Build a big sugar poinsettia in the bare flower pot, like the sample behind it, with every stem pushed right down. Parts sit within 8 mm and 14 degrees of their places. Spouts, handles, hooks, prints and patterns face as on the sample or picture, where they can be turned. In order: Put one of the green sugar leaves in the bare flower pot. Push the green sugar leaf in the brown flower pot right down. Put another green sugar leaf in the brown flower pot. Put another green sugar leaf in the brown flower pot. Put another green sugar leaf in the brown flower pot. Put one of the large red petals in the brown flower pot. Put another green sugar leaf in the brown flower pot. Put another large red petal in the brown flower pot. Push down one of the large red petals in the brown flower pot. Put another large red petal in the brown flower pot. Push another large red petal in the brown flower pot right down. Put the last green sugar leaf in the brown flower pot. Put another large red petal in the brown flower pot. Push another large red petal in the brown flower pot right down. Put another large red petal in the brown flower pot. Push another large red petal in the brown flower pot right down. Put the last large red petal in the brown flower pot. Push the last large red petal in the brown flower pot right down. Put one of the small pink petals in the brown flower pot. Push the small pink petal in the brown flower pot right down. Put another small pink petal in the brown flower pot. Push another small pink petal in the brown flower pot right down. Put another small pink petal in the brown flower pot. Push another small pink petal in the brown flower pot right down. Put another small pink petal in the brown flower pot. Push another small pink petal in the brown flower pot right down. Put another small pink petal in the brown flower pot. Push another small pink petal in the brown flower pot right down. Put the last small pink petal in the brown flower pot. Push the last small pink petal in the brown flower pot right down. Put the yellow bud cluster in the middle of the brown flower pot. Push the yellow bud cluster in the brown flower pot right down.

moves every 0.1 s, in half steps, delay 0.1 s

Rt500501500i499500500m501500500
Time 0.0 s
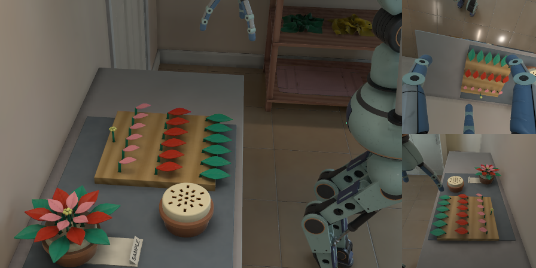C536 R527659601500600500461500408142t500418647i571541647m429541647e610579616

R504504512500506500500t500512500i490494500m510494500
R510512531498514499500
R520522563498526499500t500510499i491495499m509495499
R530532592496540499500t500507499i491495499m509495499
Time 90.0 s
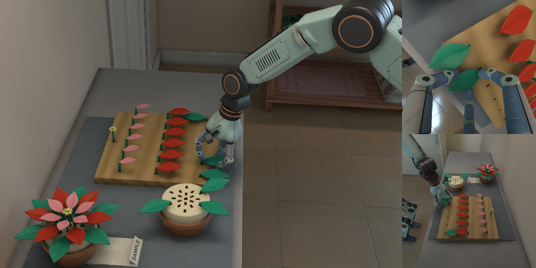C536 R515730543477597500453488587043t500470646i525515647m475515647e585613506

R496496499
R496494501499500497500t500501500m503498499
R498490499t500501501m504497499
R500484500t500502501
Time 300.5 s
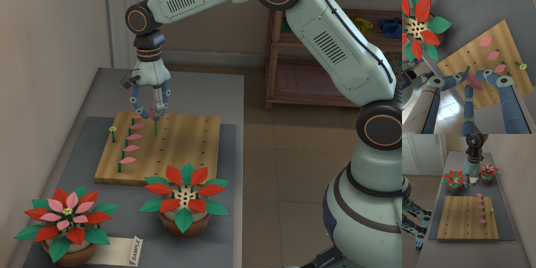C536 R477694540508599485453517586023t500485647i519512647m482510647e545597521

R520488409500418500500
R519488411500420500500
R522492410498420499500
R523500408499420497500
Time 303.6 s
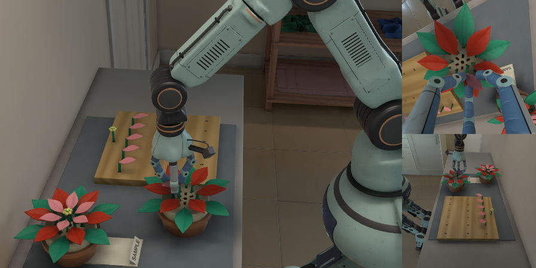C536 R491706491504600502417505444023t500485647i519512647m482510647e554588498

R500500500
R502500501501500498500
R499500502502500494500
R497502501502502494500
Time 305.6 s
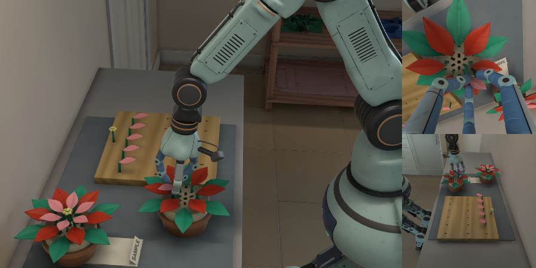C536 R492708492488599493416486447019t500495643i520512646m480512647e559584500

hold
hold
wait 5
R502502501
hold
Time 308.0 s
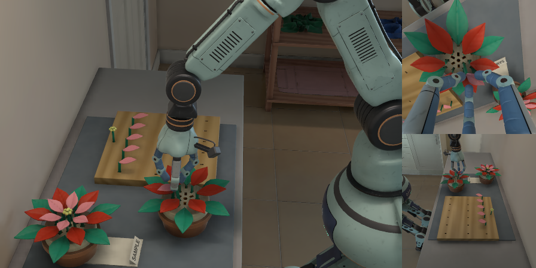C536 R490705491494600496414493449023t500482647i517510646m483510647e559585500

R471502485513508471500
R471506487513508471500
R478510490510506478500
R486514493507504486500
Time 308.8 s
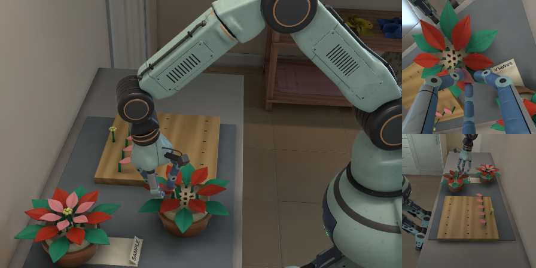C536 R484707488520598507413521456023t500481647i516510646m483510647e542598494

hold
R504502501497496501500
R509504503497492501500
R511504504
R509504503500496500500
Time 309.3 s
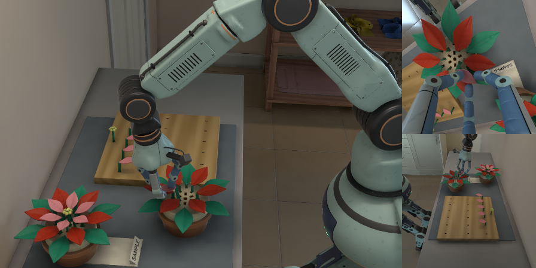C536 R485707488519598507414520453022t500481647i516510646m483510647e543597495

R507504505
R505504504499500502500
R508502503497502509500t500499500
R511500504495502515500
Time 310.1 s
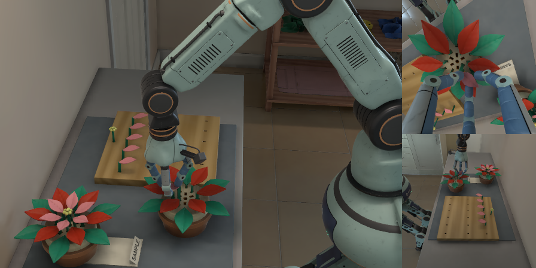C536 R488708489506600502412506452024t500480646i517510647m483510647e551590497

hold
R498504499
hold
hold
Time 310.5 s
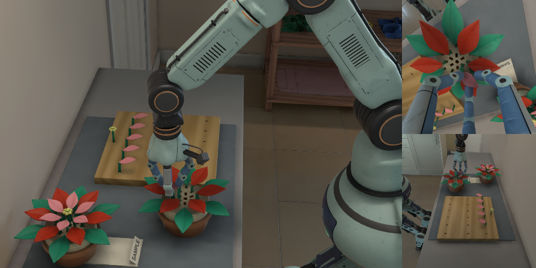C536 R489708490504600501412504453023t500481646i517510647m483510647e552589497

R498506499501500498500
R496508499t500501501
R494508498501500496500
R496510499
R498510499498500499500t500499501i499500500
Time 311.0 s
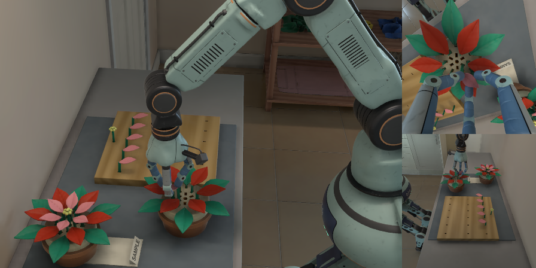C536 R488708490506600502412506453023t500482646i517510647m483510647e550590497

R502508501497500503500
R502510501m502499499
R500510500500500500500t500498501
Ri498499499m502498499
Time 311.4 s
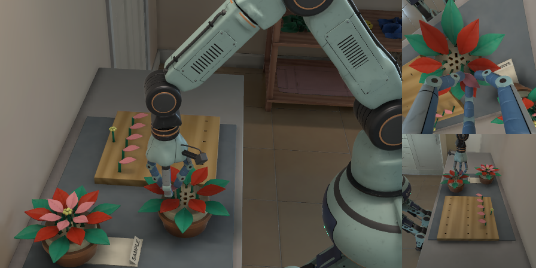C536 R488708490505600501412505453023t500482646i517510647m482510647e551590497

hold
R498510499500500500500t500497501
Rt500497501
Rt500497502i499499499
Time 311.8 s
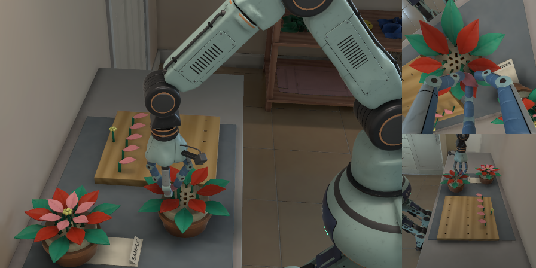C536 R488708490506600502412506453022t500482646i517510647m483510647e550591497

R504508501495500507500
R508508503493500512500i499499500
Rt500497502
R502508501t500497502
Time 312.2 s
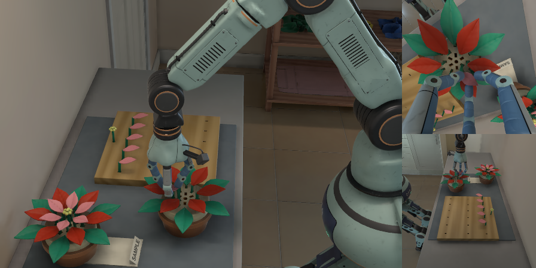C536 R489709490502600499412501453023t500481647i517510646m483510647e552589498

R496510499502500494500
R493512495506500489500t500498501
R493512495505500491500m502499500
R496512499501500498500
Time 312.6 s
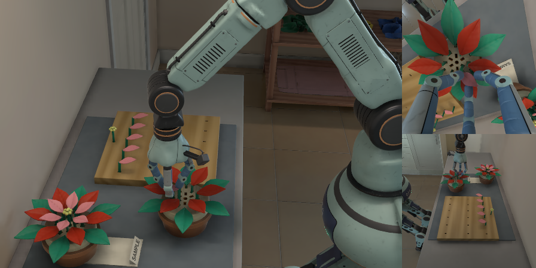C536 R489709490505600501412505453023t500480647i517509647m483509647e550590497

R504512501495500507500
R508510503493500512500
R504510501495500507500t500499501i498499499
R498510499500500500500m503500499
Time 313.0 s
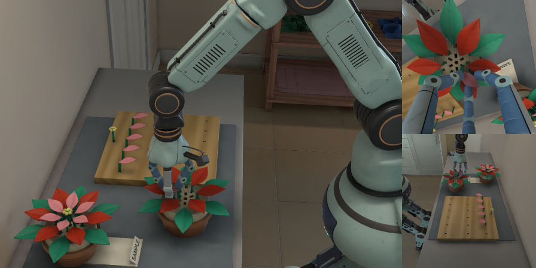C536 R489710490502600500412502453023t500481647i517510647m483509647e551590498

R496510499
R496510499501500498500m503500498
Rt500499500i498499499
hold
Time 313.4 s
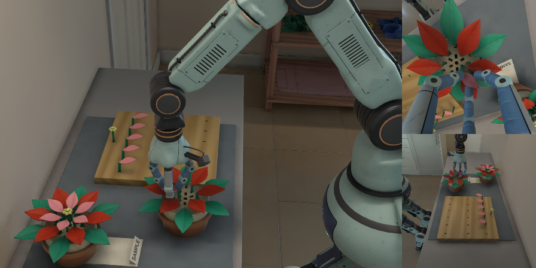C536 R489710490503600500412503453023t500480647i517509647m484509647e551590497

hold
R496510499501500498500m502500499
R494512498502500494500t500500501
hold
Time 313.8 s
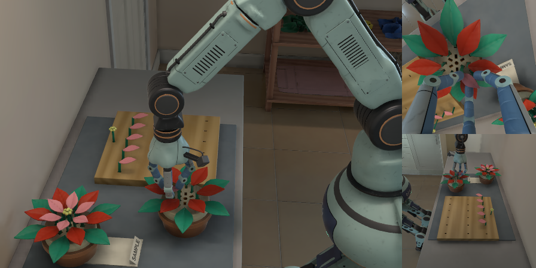C536 R489710490504600501412504453022t500480646i516509646m484509646e550591497

R497514497i499500500m501500500
R503512499495500507500
R508510503493500512500m501499500
hold
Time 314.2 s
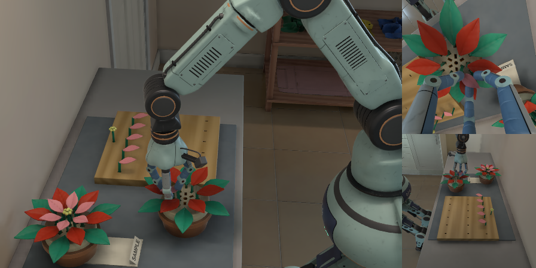C536 R488710490505600501412505453022t500481646i516509647m484510646e550591497

R500512500
R494512498502500494500m502498499
R491516495506500489500
hold
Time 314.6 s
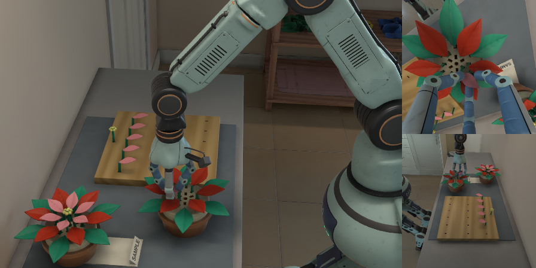C536 R489711490503600500412503453022t500481646i517510647m484510647e550590497

R497514497500500500500t500499502
R502514501495500507500
R505512504493500512500i498499499
R504512501495500507500
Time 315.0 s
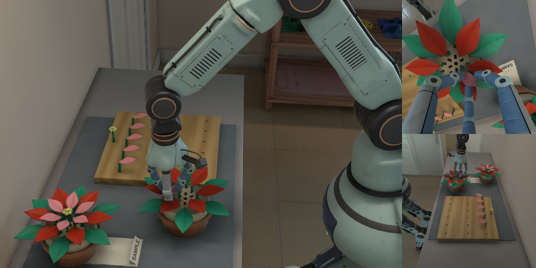C536 R489711490505600501412505453023t500481647i517510647m483510647e549591497

R498514499501500498500t500498501
hold
Rt500498501
Rt500498501
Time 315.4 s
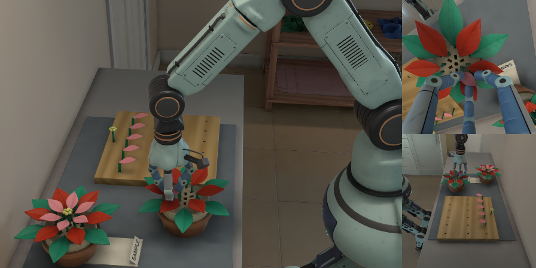C536 R489711490504600501412504453022t500481647i516510647m484509646e550591497

Ri499498499
Rt500492501i504502499m495502500
R498508499t500489501i507503499m493504500
R496504499t500488501i507504500
R498500499t500490501i505503501
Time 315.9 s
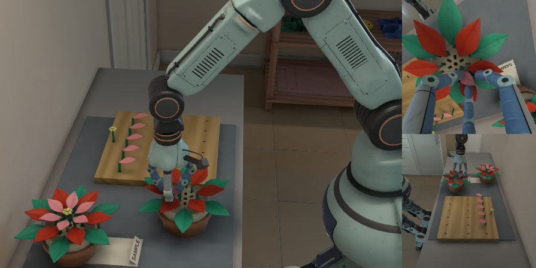C536 R489712490504600501412503453031t500475647i520511645m480511646e550591497

R498496499
R498492499t500502500m499501501
R500492500t500505500
R500490500
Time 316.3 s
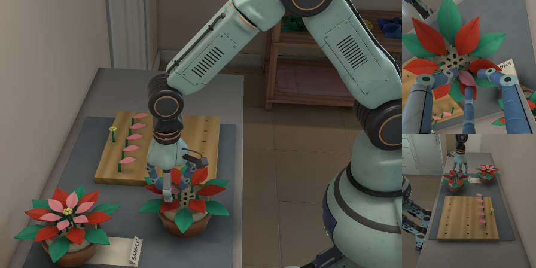C536 R488711490503600500412503453040t500470647i523513646m477513647e550591497

R500486500
hold
hold
R500500500
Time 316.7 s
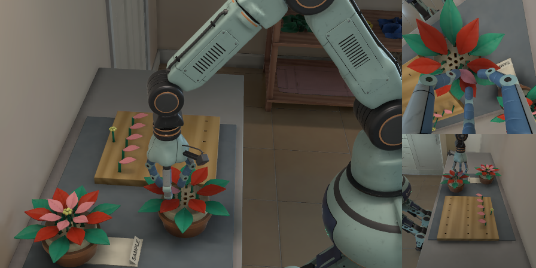C536 R488709490503600500412503453038t500473647i523513646m477513647e551590497

hold
R500496500
R499480502500504500500
R497464509500512500500
R490472533501536498500
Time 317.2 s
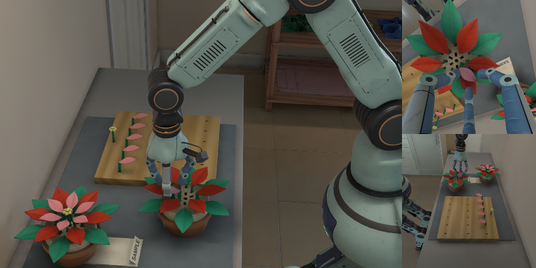C536 R488706490503600500411503455038t500473647i523513646m477513647e552589498

R485492558501562498500
R480506572499576497500
R479510575499580496500
R480510573501580496500
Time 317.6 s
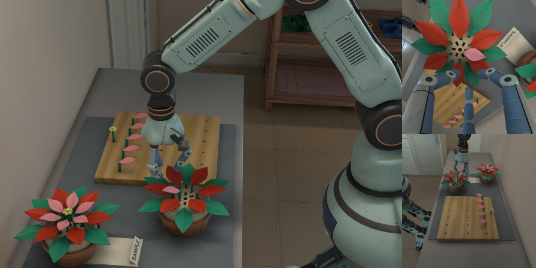C536 R485704502505600498400505500038t500473647i523513646m477513647e552589502

R480510573501580498500
R480510573501580498500
R481512576499580497500
R480512573499580497500
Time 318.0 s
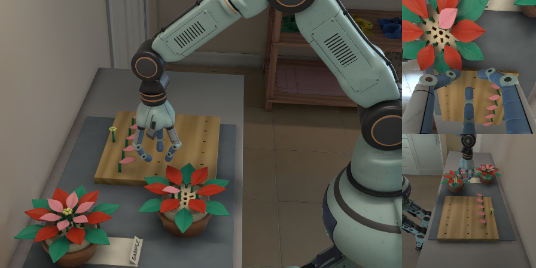C536 R480706518505600495419507558038t500473647i523513646m477513647e547594509

R480510573499580497500
R480510573498580499500
R482510574498580499500
R482510574498582499500
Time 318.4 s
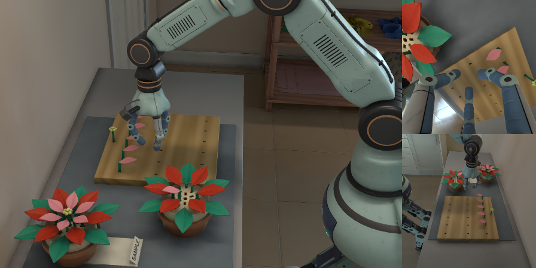C536 R475708534503600490466510594038t500473647i523513646m477513647e543599517

R479510575499582502500
R480512573499580502500
R482512572497580501500
R482510572497580501500
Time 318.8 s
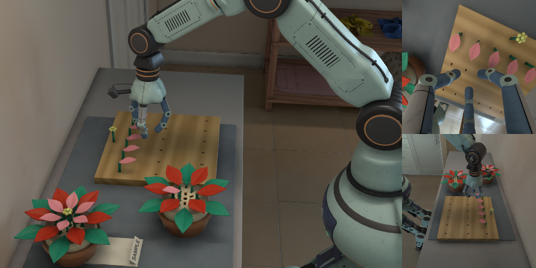C536 R470711550497599489527512596038t500473647i523513646m477513647e540604525

R482510574497580501500
R480510573499580502500
R480510572499580502500
R482510572499580504500
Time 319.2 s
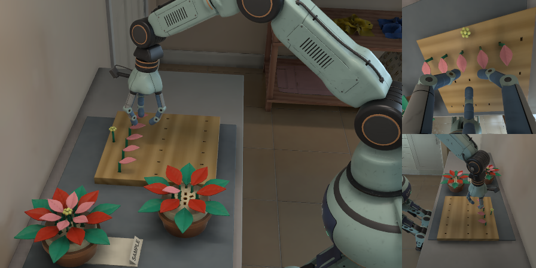C536 R465713566490599491576513563038t500473647i523513646m477513647e538610533

R482512572501580504500
R481510563501572503500
R485510552501562503500
R490512539501546503500
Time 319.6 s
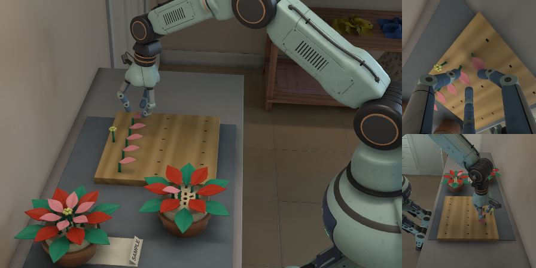C536 R461715581485599498598515512038t500473647i523513646m477513647e536616539

R493512525501528503500
R496508511499514502500
R499502504
hold
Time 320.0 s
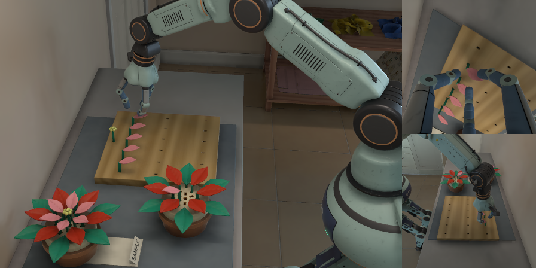C536 R459717586484599501598516493038t500473647i523513646m477513647e535620541

hold
R499510502501494498500
R499522502501492498500
R499528502501494498500
R500526500500496500500
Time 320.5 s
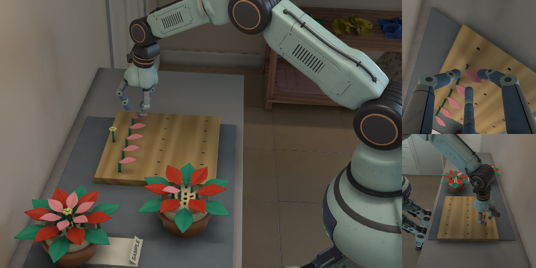C536 R459719586484599501599516497038t500473647i523513646m477513647e535621542

R500520500
R500512500
hold
R498502499
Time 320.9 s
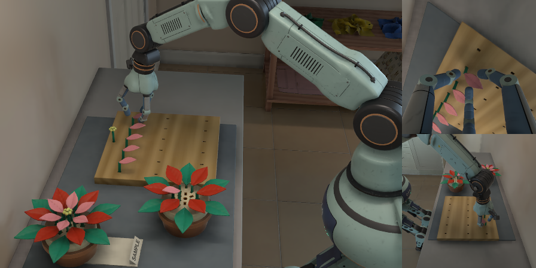C536 R459724586484599500599516499038t500473647i523513646m477513647e534624543

hold
R500500500
hold
hold
R497500501
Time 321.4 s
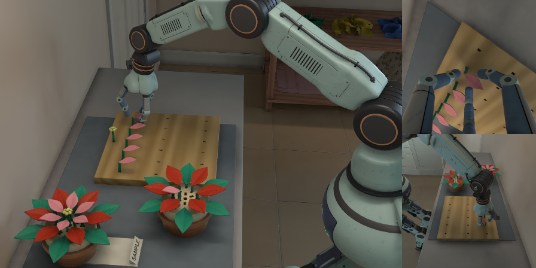C536 R459724586484599500599516498038t500473647i523513646m477513647e534624543

R496500501
hold
R498500499
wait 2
Rt500502501i498499501m502499500
